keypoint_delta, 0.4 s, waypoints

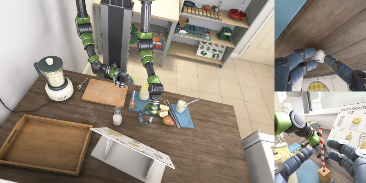R 28 825 722, 67 0 -75, -75 0 -67, 25, tips 0 -22 146, 12 21 147, -12 21 147. L 157 983 547, -43 87 -26, 51 0 -86, 11, tips 0 14 144, 12 -17 147, -12 -12 145. Base. Camera 1010, 10 78 62, 99 -12 0

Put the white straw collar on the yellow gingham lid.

R500500500503500503496500497t500500500i500500500m500500500 L501505501501499495497498503t500501500i500499500m500499500 B500500500
